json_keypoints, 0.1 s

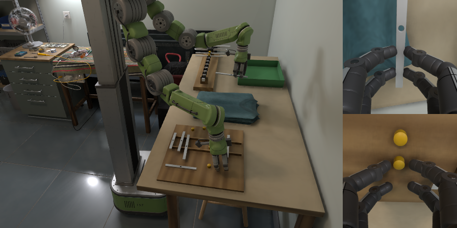R 485 -513 29, 19 0 -98, 3 100 1, 23, tips 18 -19 147, 18 20 147, -18 19 147, -18 -20 146. L 608 93 163, 0 0 -100, 38 93 0, 6, tips 18 11 146, 18 -11 146, -18 -11 146, -18 11 146. Base. Camera 396 -1351 827, -11 83 -54, 99 11 -4
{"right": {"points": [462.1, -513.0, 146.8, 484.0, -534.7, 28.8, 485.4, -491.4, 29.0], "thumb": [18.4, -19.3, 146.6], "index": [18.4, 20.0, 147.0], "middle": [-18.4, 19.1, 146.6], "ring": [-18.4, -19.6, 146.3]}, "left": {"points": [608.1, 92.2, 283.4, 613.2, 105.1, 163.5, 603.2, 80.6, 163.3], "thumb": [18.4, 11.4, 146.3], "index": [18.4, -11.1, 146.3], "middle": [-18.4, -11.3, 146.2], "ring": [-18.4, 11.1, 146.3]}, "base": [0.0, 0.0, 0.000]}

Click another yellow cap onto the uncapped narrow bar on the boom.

{"right": {"points": [460.7, -512.2, 143.8, 482.8, -534.2, 25.9, 484.2, -490.9, 26.1], "thumb": [18.4, -19.8, 146.6], "index": [18.4, 19.7, 147.0], "middle": [-18.4, 19.3, 146.3], "ring": [-18.4, -19.0, 146.3]}, "left": {"points": [608.0, 92.5, 283.6, 611.8, 102.2, 163.7, 604.2, 83.7, 163.6], "thumb": [18.4, -2.3, 140.1], "index": [18.4, 7.0, 138.2], "middle": [-18.4, 8.3, 137.2], "ring": [-18.4, -8.5, 137.2]}, "base": [0.0, -0.1, 0.000]}
